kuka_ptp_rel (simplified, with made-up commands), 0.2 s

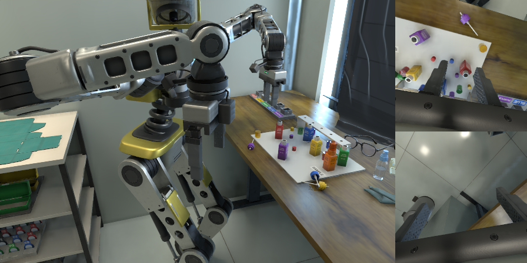R joints 33 102 -15 128 -71 98 -146, 282 -370 287, 0 0 -100, 0 100 0, 110. L joints 124 64 -124 138 -82 78 -73, 299 227 193, 0 0 -100, -63 78 0, 44. Torso joints 386. Base. Camera 451 -810 569, -36 82 -44, 92 38 -3

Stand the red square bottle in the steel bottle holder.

R: PTP_REL {A1 -0.01, A2 -0.03, A3 0.07, A4 0.03, A5 0.01, A6 0.05, A7 0.05}
L: PTP_REL {A1 -4.36, A2 2.24, A3 1.16, A4 -1.48, A5 -3.61, A6 0.48, A7 7.90}
